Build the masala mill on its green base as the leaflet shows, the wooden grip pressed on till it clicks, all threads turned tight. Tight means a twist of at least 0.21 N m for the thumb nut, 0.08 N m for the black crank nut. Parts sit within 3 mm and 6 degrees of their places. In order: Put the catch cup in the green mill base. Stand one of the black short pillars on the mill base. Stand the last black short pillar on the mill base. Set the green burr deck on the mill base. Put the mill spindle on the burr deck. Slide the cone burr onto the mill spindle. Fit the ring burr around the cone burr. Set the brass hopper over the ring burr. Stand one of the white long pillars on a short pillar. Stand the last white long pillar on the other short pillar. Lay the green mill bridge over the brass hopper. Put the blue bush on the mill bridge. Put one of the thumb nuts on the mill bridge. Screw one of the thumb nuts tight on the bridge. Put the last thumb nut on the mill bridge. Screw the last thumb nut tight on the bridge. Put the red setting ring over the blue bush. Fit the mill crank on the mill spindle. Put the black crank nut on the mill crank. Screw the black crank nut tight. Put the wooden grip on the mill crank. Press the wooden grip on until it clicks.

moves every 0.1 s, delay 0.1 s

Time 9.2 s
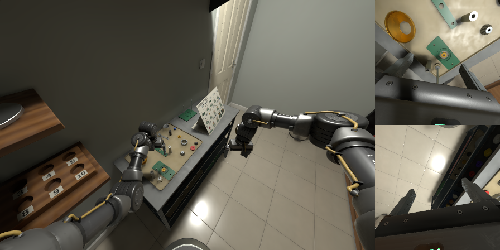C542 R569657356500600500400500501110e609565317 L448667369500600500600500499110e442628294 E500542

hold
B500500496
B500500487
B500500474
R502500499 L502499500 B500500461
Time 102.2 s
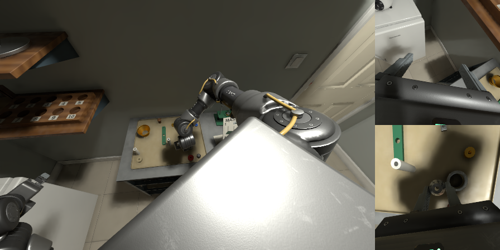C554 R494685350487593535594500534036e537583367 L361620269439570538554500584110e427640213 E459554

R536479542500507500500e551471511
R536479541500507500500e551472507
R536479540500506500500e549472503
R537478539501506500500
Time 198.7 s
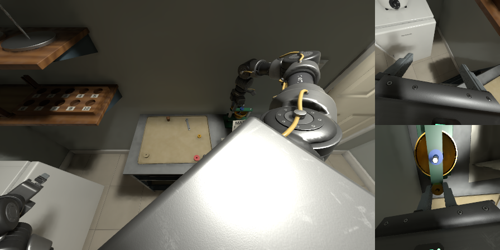C554 R580661406500600500496500400025e598560357 L360620269439570538554500584110e427640213 E459554

R500500501500557500500
R500500501500558500500
R500500501500558500500
R500500501500558500500
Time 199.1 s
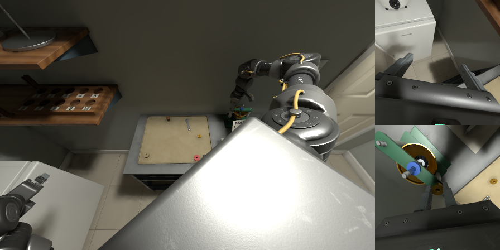C554 R580661406500600500427500432025e599561356 L360620269439570538554500584110e427640213 E459554

R500500501500557500500e499498502
R500500501500557500500
R500500501500558500500
R500500501500558500500
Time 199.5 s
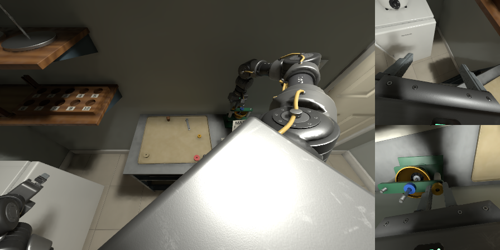C554 R580661406500600500400500503025e599561356 L361620269439570538554500584110e427640213 E459554

R500500501500558500500
R500500501500554500500
R500500501500536500500
hold
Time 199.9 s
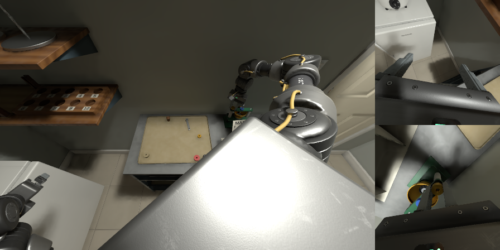C554 R580661406500600500425500566025e599562356 L361619269439570538554500584110e427640213 E459554

R501500501500503500500
hold
hold
R501500501500500500510
hold
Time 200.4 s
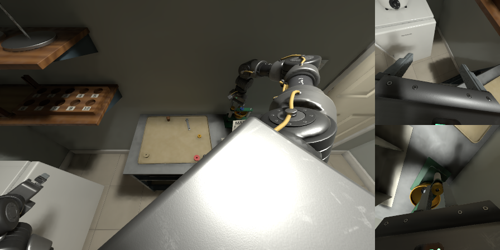C554 R580661406500600500427499568025e600562356 L361620269439570538554500584110e427640213 E459554

hold
hold
hold
hold
